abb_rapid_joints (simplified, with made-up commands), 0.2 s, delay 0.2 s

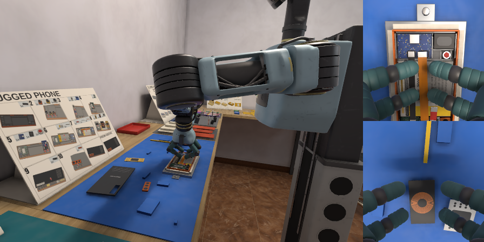R joints 93 66 -115 126 -117 63 -30, 426 -235 39, 26 3 -97, 11 -99 0, 35, tips 19 -26 110, 19 25 110, -19 26 110, -19 -26 110. L joints 82 25 -104 109 -102 59 -95, 370 -28 22, -1 -29 -96, -100 2 0, 9, tips 19 13 109, 19 -13 109, -19 -13 109, -19 12 109. Torso joints 655. Base. Camera 238 708 326, 20 -96 -21, -97 -21 6
T_ROB_R: MoveAbsJ [92.9,66.4,-114.9,125.7,-116.6,63.3,-29.5], v10, fine, tool0;
T_ROB_R: g_MoveTo 35.1;
T_ROB_R: Set_thumb [18.6,-25.8,110.1];
T_ROB_R: Set_index [18.6,25.4,110.3];
T_ROB_R: Set_middle [-18.6,25.6,110.4];
T_ROB_R: Set_ring [-18.6,-25.7,110.4];
T_ROB_L: MoveAbsJ [81.5,25.2,-104.5,109.3,-102.0,58.9,-95.2], v10, fine, tool0;
T_ROB_L: g_MoveTo 9.2;
T_ROB_L: Set_thumb [18.6,12.8,109.1];
T_ROB_L: Set_index [18.6,-12.6,109.0];
T_ROB_L: Set_middle [-18.6,-12.8,108.9];
T_ROB_L: Set_ring [-18.6,12.5,109.3];
Set_torso [655.2];
Set_base [0.0,0.0,0.0];

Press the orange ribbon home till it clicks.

T_ROB_R: MoveAbsJ [92.9,66.4,-114.9,125.7,-116.5,63.2,-29.5], v10, fine, tool0;
T_ROB_R: g_MoveTo 35.2;
T_ROB_R: Set_thumb [18.6,-26.4,110.1];
T_ROB_R: Set_index [18.6,26.3,110.2];
T_ROB_R: Set_middle [-18.6,25.4,110.2];
T_ROB_R: Set_ring [-18.6,-26.0,110.5];
T_ROB_L: MoveAbsJ [81.3,28.3,-105.2,111.0,-102.4,58.2,-96.6], v80, fine, tool0;
T_ROB_L: g_MoveTo 9.5;
T_ROB_L: Set_thumb [18.6,12.4,109.4];
T_ROB_L: Set_index [18.6,-13.1,109.5];
T_ROB_L: Set_middle [-18.6,-12.8,109.5];
T_ROB_L: Set_ring [-18.6,12.4,109.4];
Set_base [0.0,-0.1,0.0];
